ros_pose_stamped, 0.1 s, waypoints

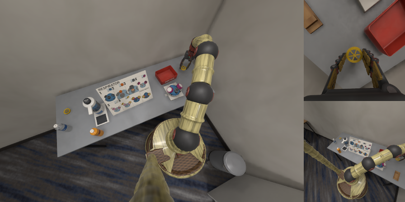R 712 -355 92, -1 10 -99, 42 90 9, 57. Base. Camera 40 172 935, 40 -10 -91, -25 -97 0
pose: {position: {x: 0.7116, y: -0.3550, z: 0.0924}, orientation: {x: -0.217, y: -0.975, z: -0.048, w: 0.015}}
gripper: {position: 0.0568}
base: {forward: 0.0000, left: 0.0000, turn_left: 0.000}

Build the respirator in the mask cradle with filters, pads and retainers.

pose: {position: {x: 0.6387, y: -0.3359, z: 0.1318}, orientation: {x: -0.104, y: -0.983, z: -0.145, w: 0.035}}
gripper: {position: 0.0472}
base: {forward: 0.0001, left: -0.0006, turn_left: 0.000}
